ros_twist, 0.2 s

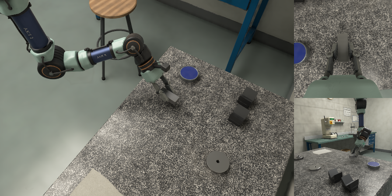R 414 207 53, 70 -5 -72, -8 -100 0, 30. Base. Camera 675 -339 897, -31 47 -82, 83 55 0

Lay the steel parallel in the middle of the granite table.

twist: {linear: {x: 0.003, y: -0.002, z: 0.003}, angular: {x: 0.00, y: 0.00, z: 0.00}}
gripper: {position: 0.001}
cmd_vel: {linear: {x: 0.000, y: 0.000}, angular: {z: 0.00}}
